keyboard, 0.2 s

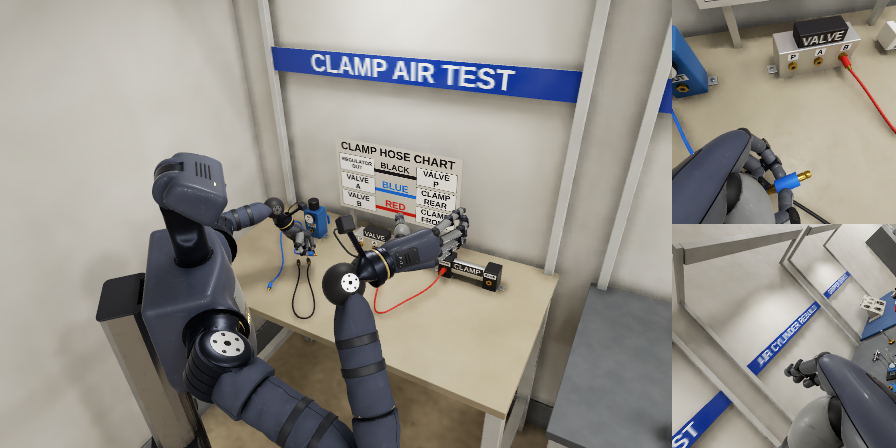R 136 502 778, 37 3 93, 91 -20 -35, 96, tips 15 -12 123, 21 106 124, 4 106 125, -13 107 122, -28 104 102. L -176 1046 1406, 23 79 -57, -43 -45 -78, 3, tips 18 -34 106, 18 -58 108, 7 -46 62, -10 -43 56, -22 -42 51. Base. Camera 1150, -4 54 84, 100 8 0

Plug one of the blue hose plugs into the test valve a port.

L> d22 r1 w9 i1 q13 j2 x3
